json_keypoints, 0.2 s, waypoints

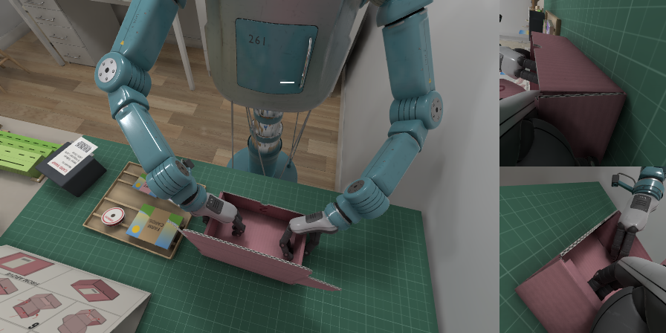R 521 -70 19, 17 -4 -98, 5 100 -3, 57, tips 15 10 124, 21 80 125, 4 84 125. L 561 136 20, 64 -4 -77, 7 100 1, 10, tips 14 -37 123, 21 -62 124, 4 -61 125. Base. Camera 688 27 630, -51 -7 -86, -16 99 1
{"right": {"points": [501.1, -64.9, 137.5, 519.3, -108.2, 20.5, 523.5, -31.1, 18.2], "thumb": [14.9, 9.8, 123.9], "index": [21.3, 79.9, 124.9], "middle": [4.2, 84.2, 125.4]}, "left": {"points": [484.3, 140.4, 112.2, 562.0, 150.5, 20.1, 559.7, 121.0, 19.8], "thumb": [14.2, -36.9, 123.0], "index": [20.8, -61.6, 123.6], "middle": [3.8, -61.4, 124.5]}, "base": [0.0, 0.0, 0.000]}

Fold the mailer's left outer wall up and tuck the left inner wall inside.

{"right": {"points": [501.3, -65.9, 121.9, 518.6, -114.5, 6.5, 523.2, -35.0, 1.3], "thumb": [15.2, 9.6, 124.3], "index": [21.4, 85.6, 125.2], "middle": [4.2, 84.4, 125.2]}, "left": {"points": [486.8, 147.7, 119.1, 564.4, 148.4, 27.1, 562.0, 128.5, 27.0], "thumb": [18.8, -67.4, 108.0], "index": [20.4, -49.7, 119.2], "middle": [4.9, -50.1, 119.8]}, "base": [-0.1, 0.0, 0.000]}
